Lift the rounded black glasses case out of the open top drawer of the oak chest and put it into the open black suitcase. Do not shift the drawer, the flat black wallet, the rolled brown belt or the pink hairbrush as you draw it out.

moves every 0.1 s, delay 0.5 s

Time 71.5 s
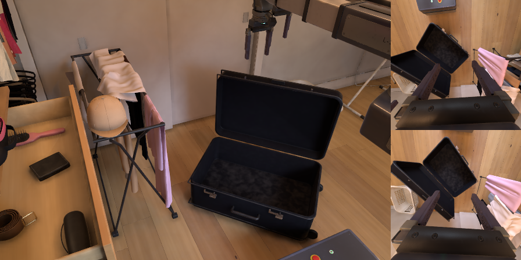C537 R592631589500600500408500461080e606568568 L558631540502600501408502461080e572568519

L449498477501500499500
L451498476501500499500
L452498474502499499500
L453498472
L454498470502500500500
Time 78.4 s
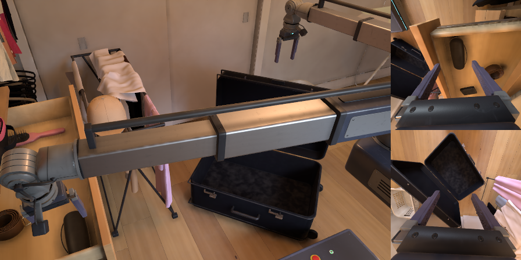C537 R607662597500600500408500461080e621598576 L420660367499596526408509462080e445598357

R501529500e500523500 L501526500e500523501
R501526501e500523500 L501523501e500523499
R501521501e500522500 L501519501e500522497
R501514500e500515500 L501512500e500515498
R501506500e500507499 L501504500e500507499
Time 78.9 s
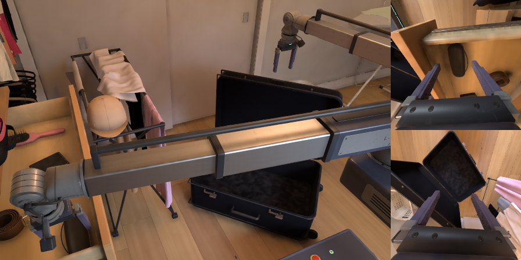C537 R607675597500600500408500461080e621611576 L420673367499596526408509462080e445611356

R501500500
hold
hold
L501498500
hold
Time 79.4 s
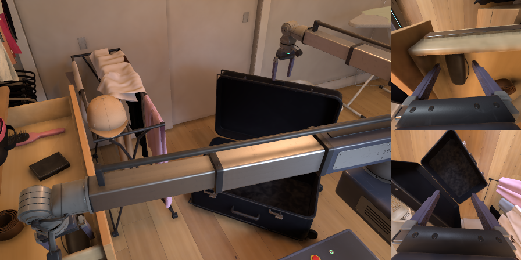C537 R607685597500600500408500461080e621622576 L420683367499596528408510462080e445622356

L501498501
L501498504
L501498505
hold
L501498501
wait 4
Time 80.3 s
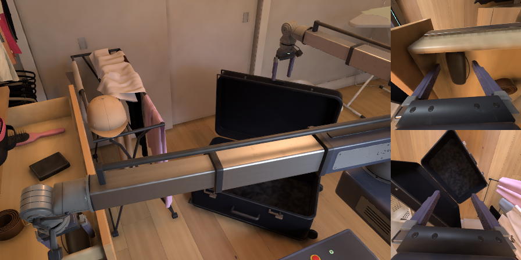C537 R607685597500600500408500461080e621622576 L420683368499596528408510462080e446622357

R501503500e500504500 L501502500e499504500
R501511500e500512500 L500509500e499512500
R501519500e500519500 L500518500e499519500
R501523500e500523500 L501522500e500523501
R501522500e500522500 L501520501e500522500
R501515501e500516500 L501514501e500516500
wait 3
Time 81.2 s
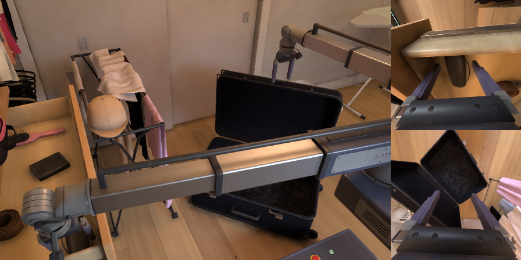C537 R607689597500600500408500461080e621626576 L420687368499596528408510462080e445626357

hold
L501498500500500500460
L501498500500500500460
L501498500500500500460
hold
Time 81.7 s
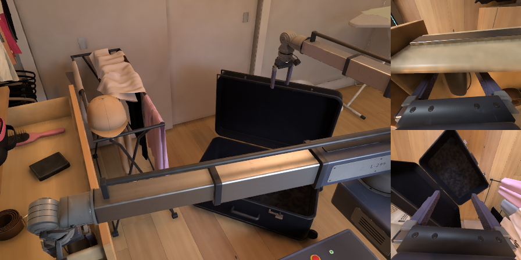C537 R607696597500600500408500461080e621633576 L420693368499596528408510462080e446633357

hold
L501498500500500500460
L501498500500500500460
L501498500500500500490
L501498500500500500490
L501498500500500500490
L501498500500500500490
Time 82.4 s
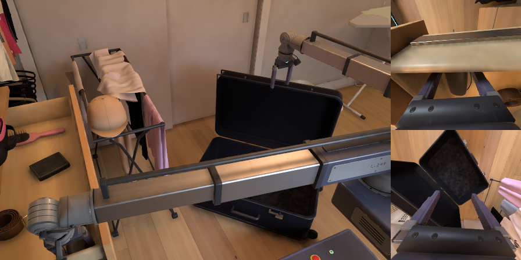C537 R607696597500600500408500461080e621633576 L420693368499596528408510462061e445633357

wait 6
R501497500 L501496500
R501492500e500493499 L501491500e500493500
R501485500e500486499 L501484500e500486500
R501479500e500481500 L501477501e500481499
R501474500e500478500 L501472501e500478498
R501469500e500477500 L501467500e500477496
R501469500e500477500 L501468500e500477496
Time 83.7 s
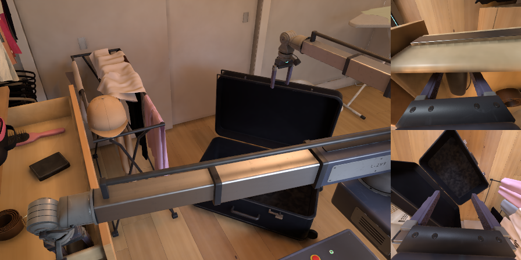C537 R607695597500600500408500461080e621633576 L420693368499596528408510462058e445633357

R501470500e500477500 L500469500e500477498
R501469500e499477500 L500469501e500477499
R501469500e499477500 L501468500e500477499
R501470500e499477500 L501469500e501477499
R501470501e499477500 L501469500e501477499
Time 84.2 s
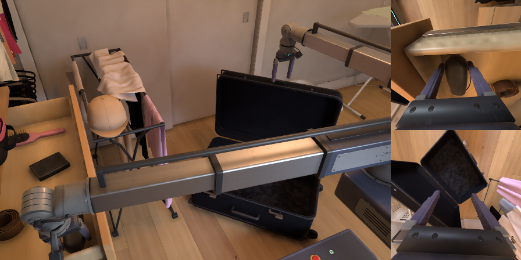C537 R607685597500600500408500461080e621623576 L420683368499596529408511462057e445623357

R501470501e499477500 L501469501e501477500
R501470500e500477500 L501469501e501477500
R501470500e500477499 L501469500e501477500
R501471500e500477500 L501470500e500477500
R501475500e499477500 L501474500e501477502
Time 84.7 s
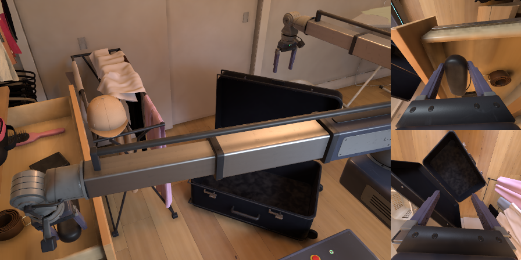C537 R607673597500600500408500461080e621610576 L420671368499596529408511462057e445610356

R501481500e500482500 L501480501e501482503
hold
hold
hold
hold
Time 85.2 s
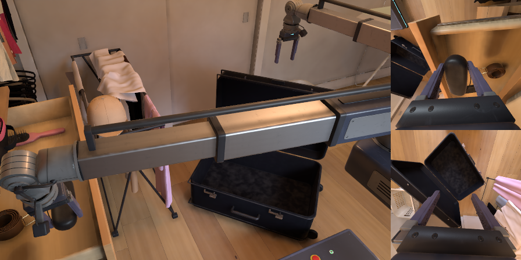C537 R607660597500600500408500461080e621598576 L420658368499596529408511462057e445598356

hold
L505497522501500499500
L508496543501501498500
R501499501 L511497556501502498500
L513496554501503497500
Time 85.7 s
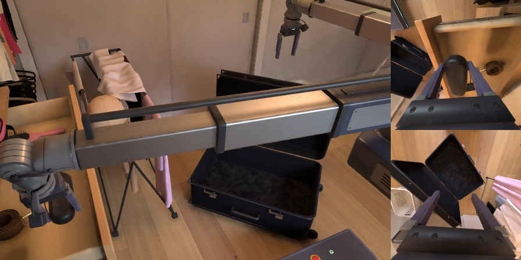C537 R607656597500600500408500461080e621593576 L420654368499596528408510462057e445593357

L514496554501503497500
L515497552501502497500
L517497552501502497500
L519497552502502497500
L520497551501502497500
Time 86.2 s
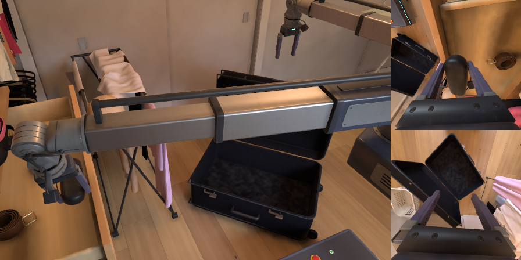C537 R607656597500600500408500461080e621593576 L423654385502596529408513464057e446593369

L521497551501502496500
L523497550501503496500
L524497550501503496500
L526497549501502497500
L527497548500502497500
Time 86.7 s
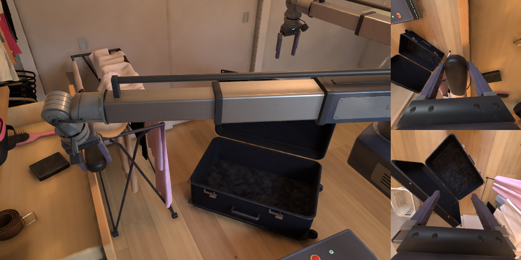C537 R607656597500600500408500461080e621593576 L431653412509595530407519468057e450593393

L529497547500503496500
L530497546500503496500
L532497545500503496500
L533497543500502496500
L535496543500502496500
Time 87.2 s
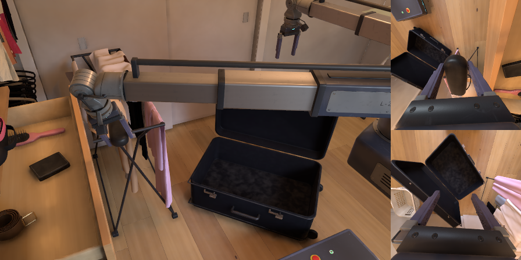C537 R607656597500600500408500461080e621593576 L443652438516594529407525472057e457593416

L536496542500503496500
L537497541500503496500
L538497540499503497500
L537497539499503497500
L534498539499504498500
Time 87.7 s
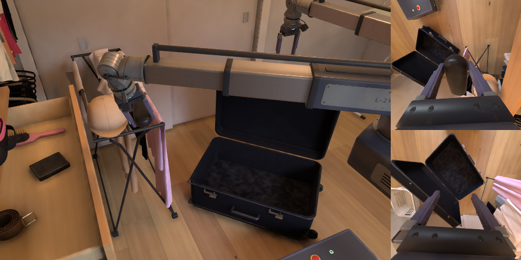C537 R607656597500600500408500461080e621593576 L459652462524593527408531476057e467593438

L529499542498505499500
L523500545497506501500
L517501548497507502500
L514502549498508504500
L514502550498509505500
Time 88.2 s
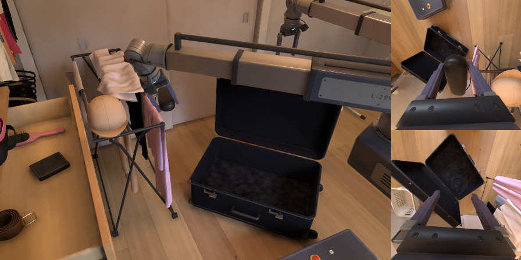C537 R607656597500600500408500461080e621593576 L477651483531592524409536480057e481593458

L516502551498509505500
L518502550498508505500
L520502549499508505500
L521501548499508505500
L523501548499508504500
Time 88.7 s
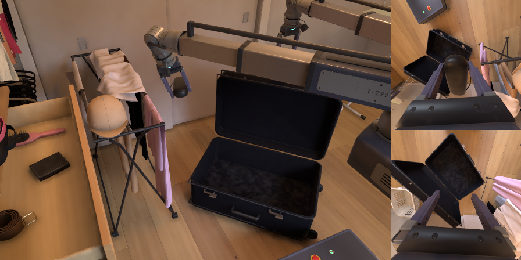C537 R607656597500600500408500461080e621593576 L488653510529595514405531492057e491593489

L524501547499508504500
L525501547499508505500
L526501546499508505500
L528500544500508505500
L529500544500508504500
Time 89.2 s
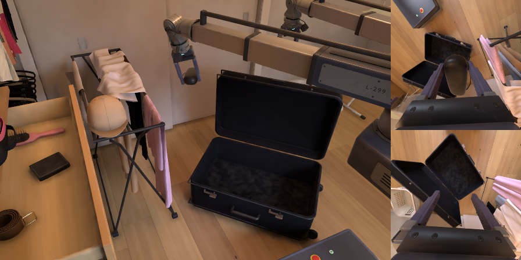C537 R607656597500600500408500461080e621593576 L497654534523597507403523504057e501593511

L530500543500508504500
L532500543500508505500
L534500541500508505500
L535499540500508504500
L535499539501508504500
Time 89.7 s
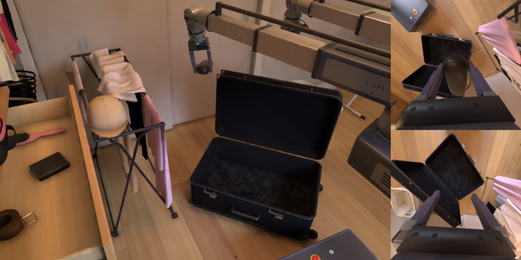C537 R607656597500600500408500461080e621593576 L511655560515599502403514519057e518593540

L537499539501508505500
L538499538501507505500
L539499536501507504500
L537498533501507503500
L524498520501505502500
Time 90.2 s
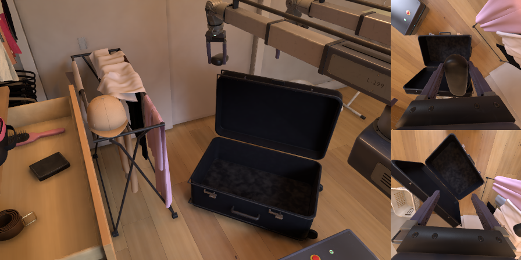C537 R607656597500600500408500461080e621593576 L527656580508600500405508532057e533593557

L509498507500502501500
hold
hold
hold
L501498499
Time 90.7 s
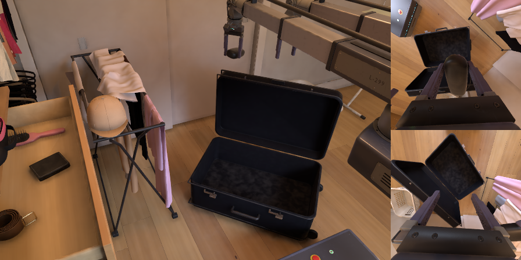C537 R607656597500600500408500461080e621593576 L546656599500600500410500544057e554593575

hold
R500500499 L501500499
R500504499e500505500 L501503499e501505500
R501507499e500509500 L501507499e501509500
R501511499e500512500 L501510499e500512500
R501514499e500515500 L500513499e500515500
R500517499e500519500 L500517499e500519500
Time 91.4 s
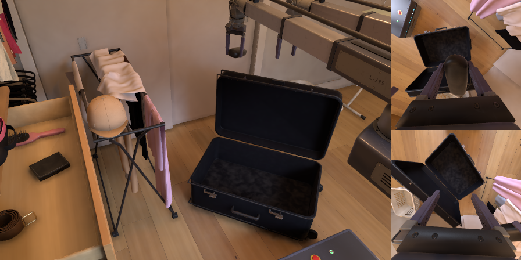C537 R607656597500600500408500461080e621593576 L546656600500600500410500544057e557593577

R500520499e500521500 L500520499e500521500
R501523499e500522500 L501523499e500522500
R501526499e500523500 L501526499e500523500
R501528499e500523500 L501527499e500523500
R501527499e500523500 L501527499e500523500
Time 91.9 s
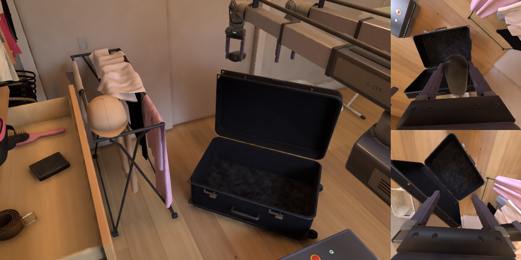C537 R607662597500600500408500461080e621598576 L546662600500600500410500544057e557598577

R501528499e500523500 L501527499e500523500
R500528499e500523500 L500528500e500523500
R500528499e500523500 L500527500e500523500
R500529499e500523500 L501529499e500523500
R501528499e500523500 L501528499e501523499
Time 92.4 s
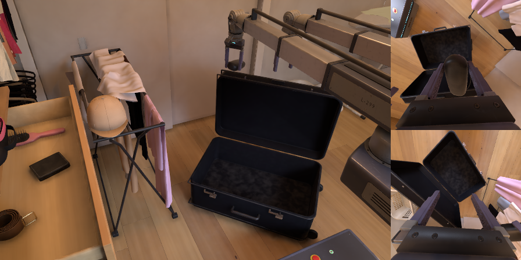C537 R607674597500600500408500461080e621610576 L546674600500600500410500544057e557610577

R501528499e500523500 L501528499e500523500
R501528499e500523500 L500528499e500523500
R501529499e500523500 L500528499e500523500
R500528499e500523500 L500527499e500523500
R500527500e500523500 L501527499e500523500
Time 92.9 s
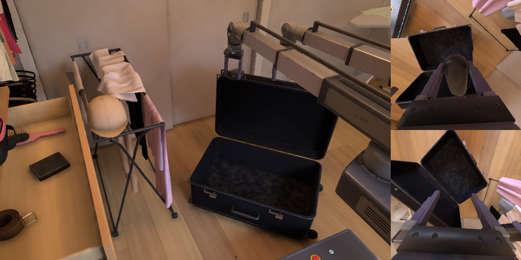C537 R607687597500600500408500461080e621622576 L546687600500600500410500544057e557622577

R500528499e500523500 L501528499e501523500
R501528499e500523500 L501528499e500523500
R501529499e500523500 L501528499e500523500
R501527499e500523500 L500527499e500523500
R501527499e500523500 L500527500e500523500
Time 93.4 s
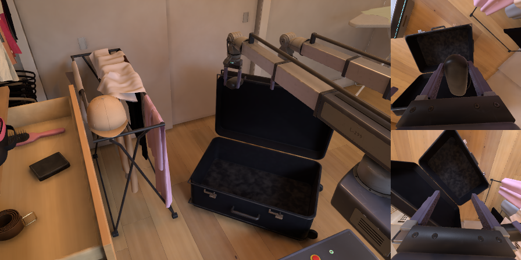C537 R607699597500600500408500461080e621635576 L546699600500600500410500544057e557635577

R500528499e500523500 L500527500e500523500
R500528500e500523500 L501527499e501523500
R500528500e500523500 L501527499e501523499
R501529499e500523500 L501528499e500523500
R501528499e500523500 L500528500e500523500
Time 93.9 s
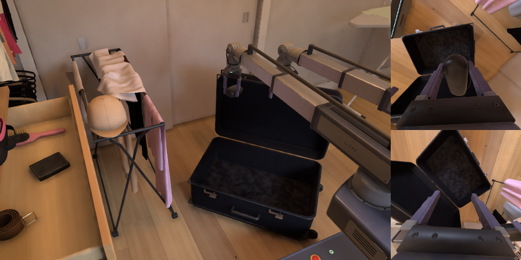C537 R607711597500600500408500461080e621647576 L546712600500600500410500544057e557647577

R501527499e500523500 L500527499e500523500
R500528499e500523500 L500527499e500523500
R500528499e500523500 L501527499e501523500
R500528499e500523500 L501528500e501523500
R501527500e500523500 L501527499e500523500
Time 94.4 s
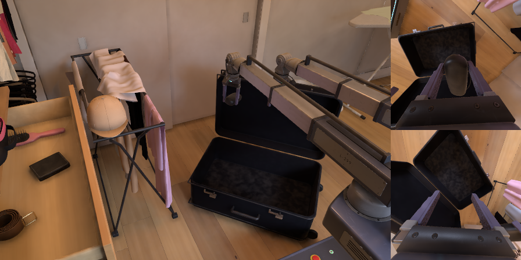C537 R607724597500600500408500461080e621660576 L546724600500600500410500544057e557660577

R501528500e500523500 L500528499e500523500
R501528499e500523500 L500528499e500523500
R500528499e500523500 L500527500e500523500
R500527499e500523500 L501526500e500523500
R500523500e500523500 L501523499e501523500
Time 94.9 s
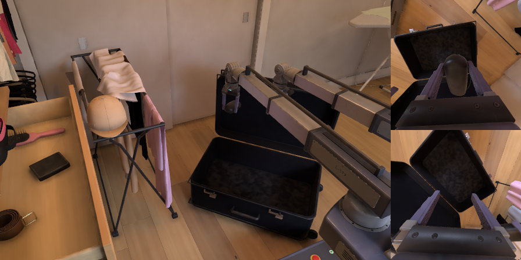C537 R607736597500600500408500461080e621672576 L546737600500600500410500544057e557672577

R500519499e500521500 L501519499e501521499
R501514499e500515500 L500513499e500515500
R501508499e500509500 L500507500e500509500
R501504500e500505500 L500503499e500505500
hold
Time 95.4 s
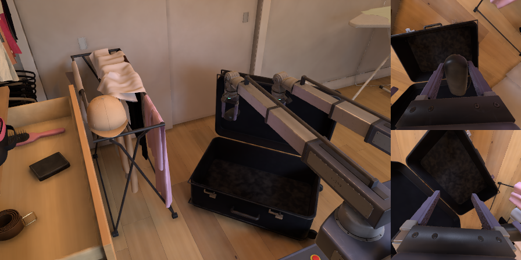C537 R607750597500600500408500461080e621687576 L546750600500600500410500544057e557687577

hold
R500498499
R500500499 L501499500
R500502499 L501502500
R500505499e500507500 L501505500e501507500
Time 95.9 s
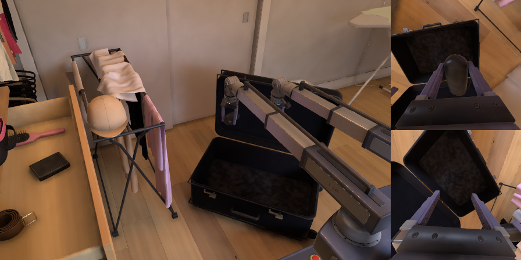C537 R607755597500600500408500461080e621692576 L546755600500600500410500544057e557692577

R500509499e500510500 L500508499e500510500
R501513500e500514500 L500512499e500514500
R501516500e500518500 L500516499e500518500
R501519500e500520500 L500519500e500520500
R500522499e500522500 L500522500e500522500
R500525499e500523500 L501525500e500523500
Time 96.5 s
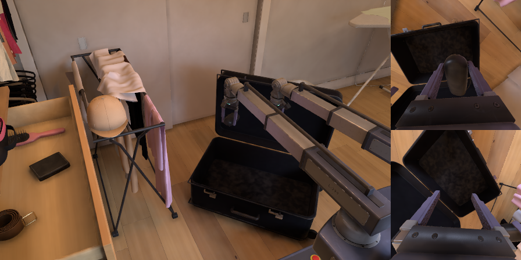C537 R607757597500600500408500461080e621694576 L546757600500600500410500544057e557694577

R500528499e500523500 L501527499e501523499
R500529499e500523500 L501528499e501523499
R500529500e500523500 L500528499e500523500
R501527500e500523500 L500527500e500523500
R501528500e501523500 L500528500e500523500
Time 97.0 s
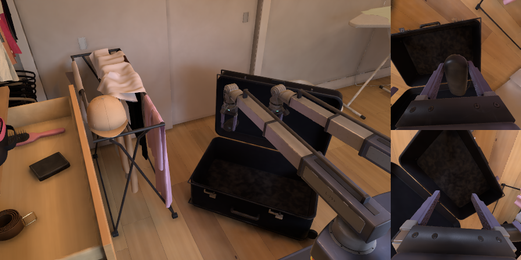C537 R607767597500600500408500461080e621703576 L546767600500600500410500544057e557703577

R501528499e500523500 L500527500e500523500
R500528499e500523500 L501527499e500523499
R500527499e500523500 L501527499e501523499
R500528500e500523500 L500527499e500523500
R500528500e500523500 L500527500e500523500
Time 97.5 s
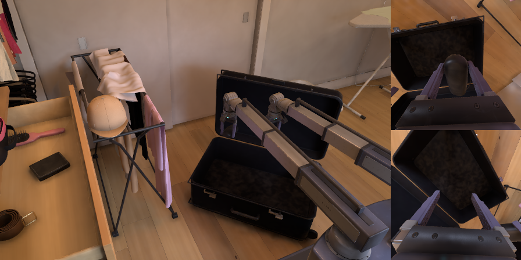C537 R607780597500600500408500461080e621715576 L546780600500600500410500544057e557715577

R500528500e500523500 L500527500e500523500
R501528499e500523500 L501527500e501523500
R501528499e500523499 L501528499e501523500
R500529499e500523500 L500528499e500523500
R500527500e500523500 L500527500e500523500
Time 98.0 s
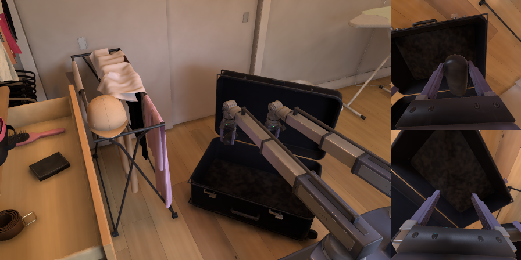C537 R607792597500600500408500461080e621728576 L546792600500600500410500544057e557728577

R500528500e500523500 L500527500e500523500
R500528500e500523500 L500527500e500523500
R500528499e500523500 L500528499e500523499
R500528499e500523500 L500528499e500523499
R501528500e500523500 L501527500e501523500
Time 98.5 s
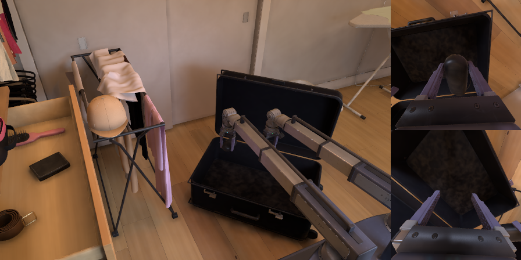C537 R607805597500600500408500461080e621740576 L546805600500600500410500544057e557740577

R501528500e500523500 L500528500e501523500
R500527500e500523500 L500527500e500523500
R500528499e500523500 L500528499e500523499
R500529499e500523500 L501528500e501523500
R500529500e500523500 L501528500e501523500
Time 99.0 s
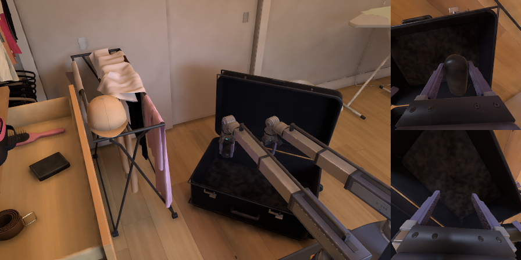C537 R607817597500600500408500461080e621753576 L546817600500600500410500544057e557753577

R500528500e500523500 L500528500e500523500
R500527500e500523500 L500527499e500523499
R501527499e500523500 L500527499e500523499
R500527500e500523500 L500527500e500523500
R500528500e500523500 L500528500e500523500
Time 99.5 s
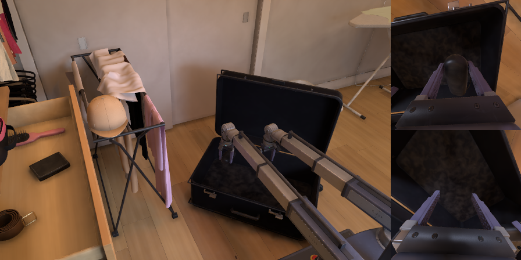C537 R607830597500600500408500461080e621765576 L546830600500600500410500544057e557765577

R500527500e500523500 L500526500e500523500
R501524499e501523499 L500524500e501523500
R500521500e500523500 L500521500e501523500
R500516500e500517500 L500515500e501517500
R500510500e500511500 L501509499e501511499
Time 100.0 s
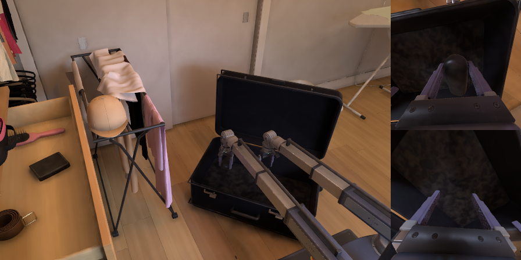C537 R607842597500600500408500461080e621778576 L546842600500600500410500544057e557778577

R500505499e500507499 L501504499e501507499
Re500504500 L500502500e500504500
L500499500e500501500
L500498500
R501499500
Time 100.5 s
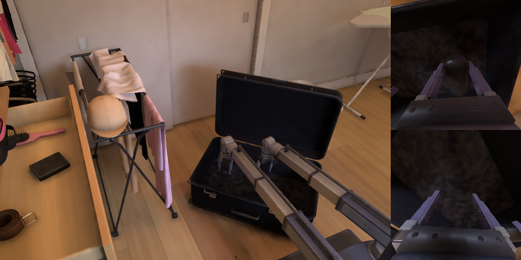C537 R607853597500600500408500461080e620789576 L546853600500600500410500544057e557789577

hold
hold
L500498500500500500509
hold
hold
hold
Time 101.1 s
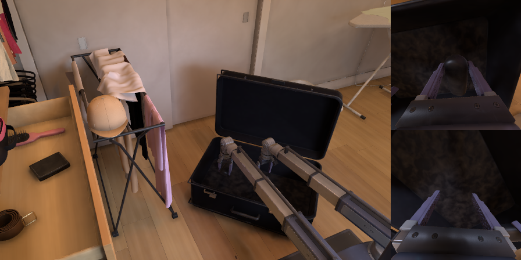C537 R607854597500600500408500461080e621791576 L546854600500600500410500544057e557791577

hold
L500498500501500500509
L500498500501500500509
L500498499500500500509
L501498499500500500509
L501498500500500500509
hold
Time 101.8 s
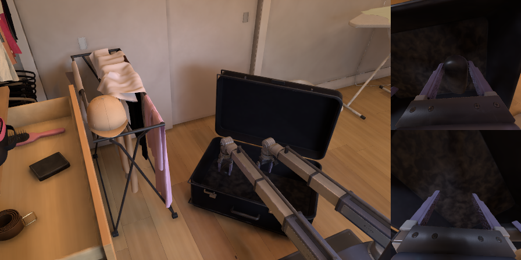C537 R607854597500600500408500461080e621791576 L546854600500600500410500544059e557791577

L500498500
hold
L500499500500500500497
hold
hold
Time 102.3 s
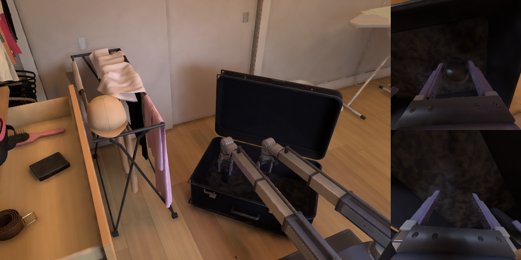C537 R607854597500600500408500461080e621791576 L546854600500600500410500544061e557791577

L500498499
L500498499500500500497
hold
L500498500500500500497
hold
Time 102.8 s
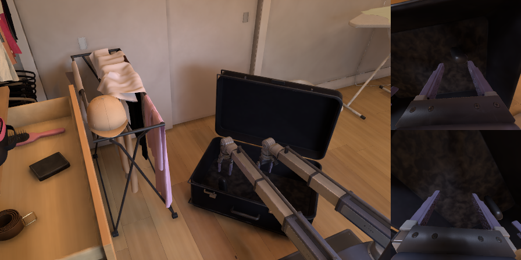C537 R607854597500600500408500461080e621791576 L546854600500600500410500544059e557791577

L500498500500500500497
hold
L500498500500500500497
hold
L500498499500500500497
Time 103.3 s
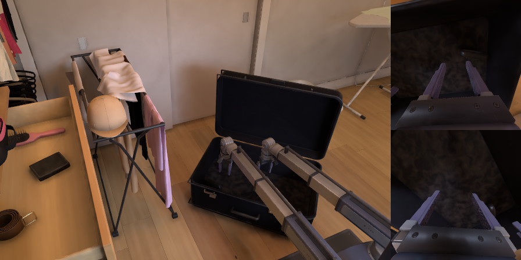C537 R607854597500600500408500461080e621791576 L546854600500600500410500544050e556791577

hold
L500498500500500500497
hold
L501498500500500500497
hold
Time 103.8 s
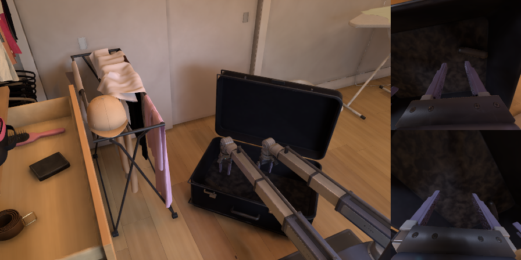C537 R607854597500600500408500461080e621791576 L546854600500600499410500544044e556791577

L500498500500500500497
L500498500
L500498500501500500497
hold
L500498499500500500497
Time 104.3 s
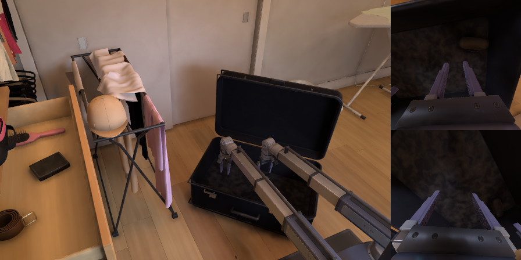C537 R607854597500600500408500461080e621791576 L546854600500600499410501544035e556791577

hold
L500498500500500500497
hold
L500498500500500500497
hold
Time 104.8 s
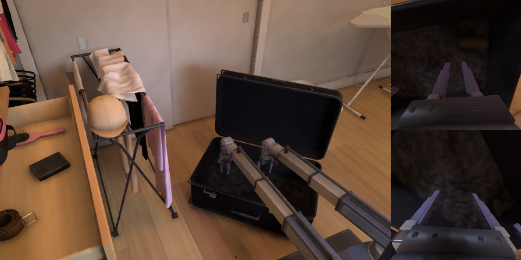C537 R607854597500600500408500461080e621791576 L546854600500600500410500544029e556791577

L500498500500500501497
hold
L501498500500500500497
hold
L500498499500500500497
